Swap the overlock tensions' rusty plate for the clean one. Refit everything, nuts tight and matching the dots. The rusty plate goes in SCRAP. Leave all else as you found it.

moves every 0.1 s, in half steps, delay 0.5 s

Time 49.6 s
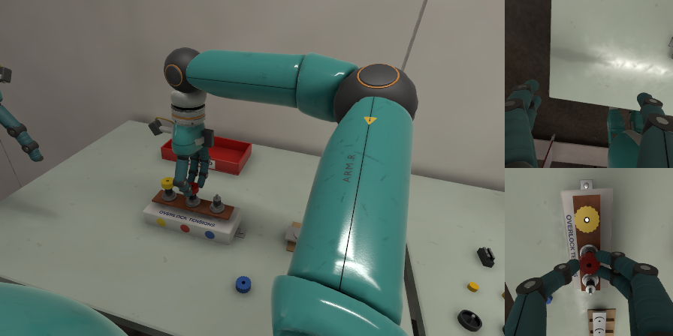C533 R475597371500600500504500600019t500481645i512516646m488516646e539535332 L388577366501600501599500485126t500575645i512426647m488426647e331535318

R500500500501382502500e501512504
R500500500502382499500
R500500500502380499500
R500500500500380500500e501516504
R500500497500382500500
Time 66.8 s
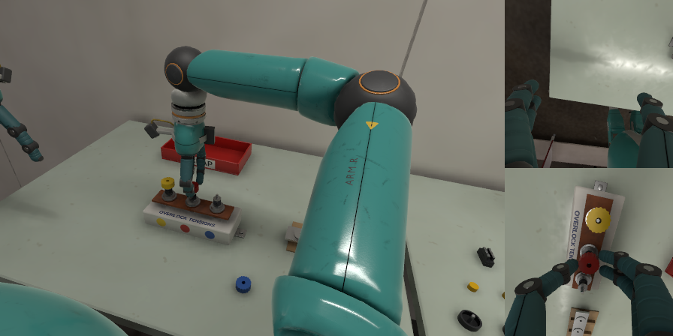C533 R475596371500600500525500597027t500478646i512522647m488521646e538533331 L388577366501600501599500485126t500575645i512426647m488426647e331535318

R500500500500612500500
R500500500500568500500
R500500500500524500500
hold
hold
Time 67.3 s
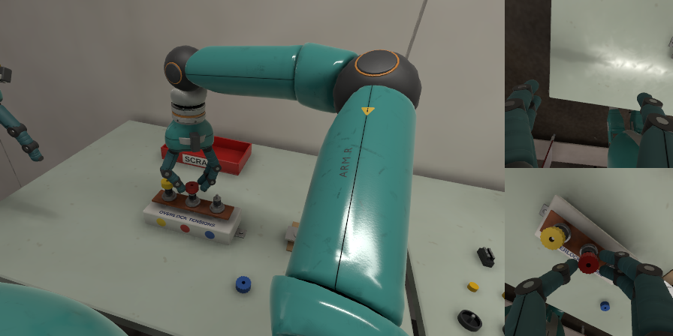C533 R475596371500600500598500519027t500477646i512522646m488521646e536528329 L388577366501600501599500485126t500575645i512426647m488426647e331535318

R500500500500496500500t500505500i500496500m500497500
R500500500500494500500m500496500
R501500502500482500500t500501499i500496500
R503500500500464500500t500499499i500496500m500496500
R502500499500430500500t500505498i500498499m500499499e504510505
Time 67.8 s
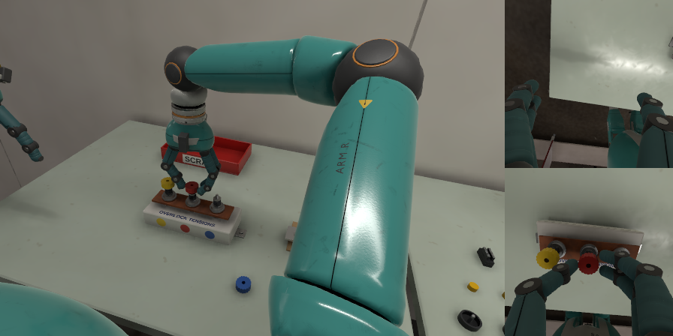C533 R475596371500600500599500488027t500477646i512522646m488521646e536526329 L388577366501600501599500485126t500575645i512426647m488426647e331535318

R500500500500398500500t500510498i500496499m500497499
R500500500502384499500
R503500500502382499500i500497499m500496499e508520506
R503500500500382500500t500509497i500495498m500494498
R501500502500380500500t500511496i500494498m500493498e507522508
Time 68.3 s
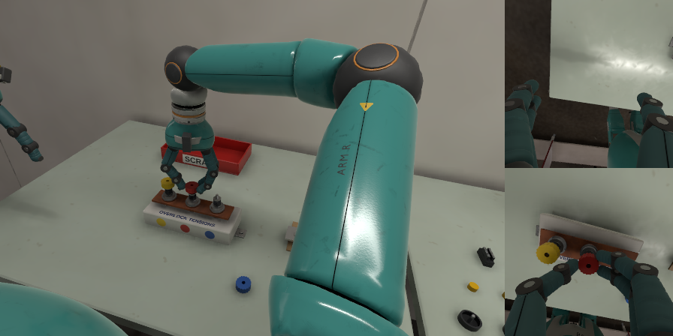C533 R475596371500600500598500519021t500478645i512517646m488517646e537528329 L388577366501600501599500485126t500575645i512426647m488426647e331535318

R501500502501380502500t500512495i500493497m500492497
R501500502501382502500t500513495i500493497m500492497e508516503
R501500502503382500500
R501500502503380500500
R501500502500380500500e502518506
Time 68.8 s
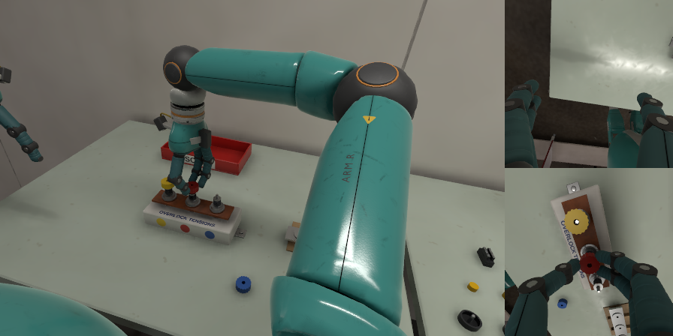C533 R475596371500600500526500596019t500481646i512516646m488517646e538534332 L388577366501600501599500485126t500575645i512426647m488426647e331535318

R500500503500382500500
R498500501502382499500e501514504
R500500500503380500500
R500500500501380502500e501514504
R500500500500382500500
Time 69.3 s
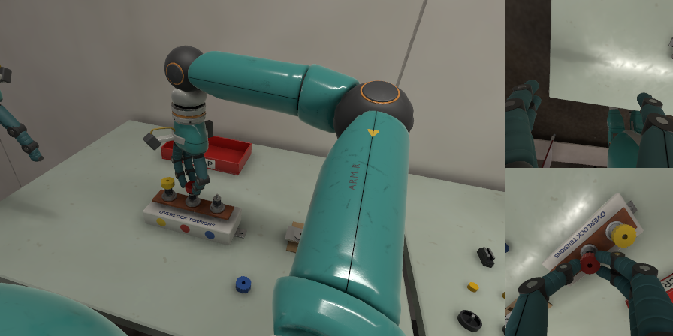C533 R475596371500600500432500574018t500482645i512516646m488517646e540538333 L388577366501600501599500485126t500575645i512426647m488426647e331535318

R499500498500382500500
R499500498500380500500e500510503
R499500498500380500500
R499498498503382500500
R500498497501380502500e498510504
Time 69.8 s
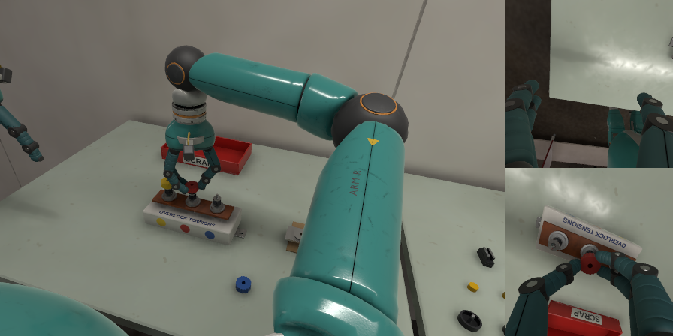C533 R475596371500600500408500461018t500482645i512516646m488518646e540544334 L388577366501600501599500485126t500575645i512426647m488426647e331535318

R500496497500380500500
R500496497502380499500
R502498499502390499500e501510502
R502498499500430500500
hold
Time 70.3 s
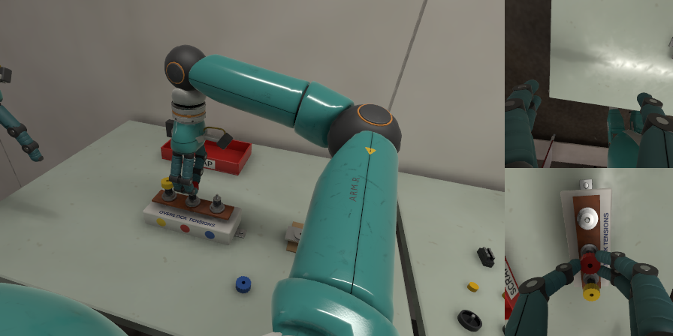C533 R475596371500600500484500401018t500482645i512516645m488518646e540547335 L388577366501600501599499485126t500575645i512426647m488426647e331535318

hold
hold
R502484499
R502468496500506500500
R498466486500530500500
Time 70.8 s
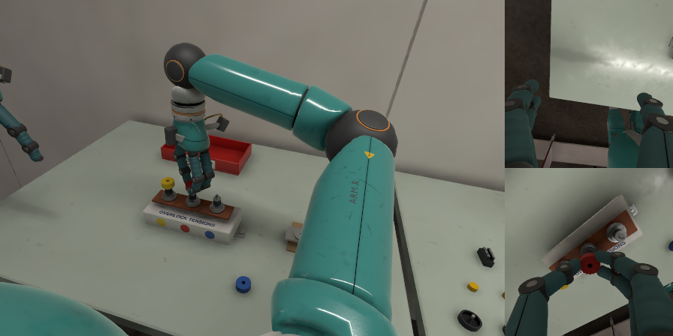C533 R475595371500600500565500424018t500482645i512516645m488517646e540549336 L388577366501600501599500485126t500575645i512426647m488426647e331535318

R493476471499556498500e502468490
R486486451499578498500e507462486
R482494431500594500500e511468485
R481500424500600500500e509472486
R481502421497602500500e502470487
